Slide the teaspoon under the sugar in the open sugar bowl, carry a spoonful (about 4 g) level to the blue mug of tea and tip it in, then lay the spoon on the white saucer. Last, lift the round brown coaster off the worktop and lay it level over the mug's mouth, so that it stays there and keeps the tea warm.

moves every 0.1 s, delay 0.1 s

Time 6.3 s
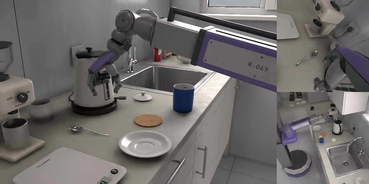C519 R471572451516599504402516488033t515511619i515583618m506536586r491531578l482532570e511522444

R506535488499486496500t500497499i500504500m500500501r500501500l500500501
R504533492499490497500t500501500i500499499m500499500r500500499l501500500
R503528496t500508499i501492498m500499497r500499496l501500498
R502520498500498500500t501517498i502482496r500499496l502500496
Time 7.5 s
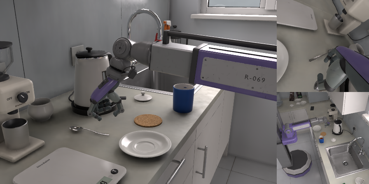C519 R473589448520598506406521473021t516521607i516577606m506536586r492531578l483532567e510536443

Rt498490509i499509511
Rt500494507
hold
Rt501498502
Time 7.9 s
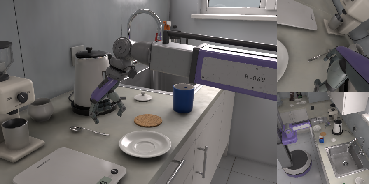C519 R473589448520598506406521473038t515509616i515587617m506536587r492532578l482532571e510536443

R501500500
R501505499
R501510498
R500512496
R499511493
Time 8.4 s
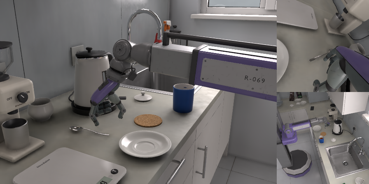C519 R473592447520598506406521473039t515508617i515587618m506536587r492532578l482532571e510539443

R498506488
R497501484
R495499483
R494499484
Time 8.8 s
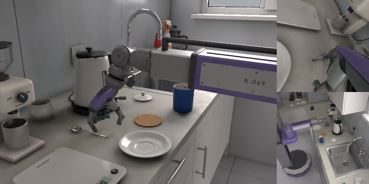C519 R472594442520598506406521473039t515508617i515587618m506536587r492532578l482532571e509540439

R492499485
R492499488
R493499491
R494499494
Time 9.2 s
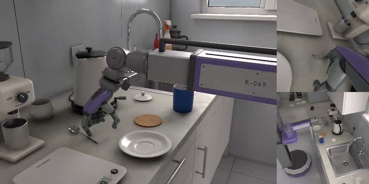C519 R468594436520598506406521473039t515508617i515587618m506536587r492532578l482532571e506540433

R495499496
R497500497
R499500498
hold
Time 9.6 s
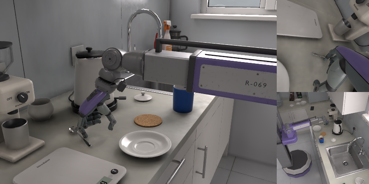C519 R466594434520598506406521473039t515508617i515587618m506536587r492532578l482532571e504540432

hold
R501497500t500500499
R501488500t500504494i500496495
R500479499499499501500t501508490i501493489
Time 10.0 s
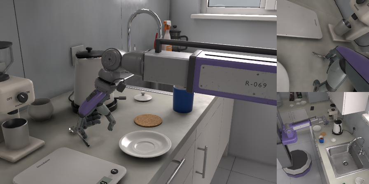C519 R466594434520598506406521473039t515508616i515587617m506536587r492532578l482532571e504539432

R498481495496494503500t501510491i501491489
R494490490494489505500t501510493i501491493
R491497487493486506500t501510496i501490497
R490500487494486506500t501510498i501491499
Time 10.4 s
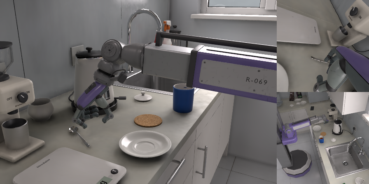C519 R464588431516599503408516464023t516519606i516577606m506536587r492532578l482532571e503536433

R490501488494488505500t501510499i501491499
R492502490495491505500i501495500
R495506494497494504500i501495500
R498508497498497502500t500496499i501497499r500500499l501500500
